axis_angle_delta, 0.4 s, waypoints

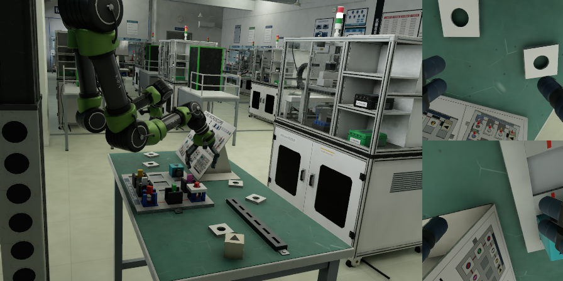R 528 87 76, 0 12 -99, -98 21 3, 84, tips 0 -51 145, 12 50 147, -12 50 147. L 406 412 129, 0 0 -100, -17 98 0, 85, tips 0 51 146, 12 -51 146, -12 -51 147. Base. Camera 16 -1213 530, 38 89 -24, 93 -37 7

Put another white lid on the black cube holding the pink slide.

right position: 12.7 -4.3 -1.5; rotation: -0.42 0.09 -0.90 13.5; gripper: 8.5; thumb: 0.0 0.0 0.0; index: 0.0 0.0 0.0; middle: 0.0 0.1 0.0
left position: 0.0 0.0 0.0; gripper: 8.5; thumb: 0.0 0.0 0.0; index: 0.0 0.1 0.1; middle: 0.0 0.1 0.0
base: 0.0 0.0 0.0
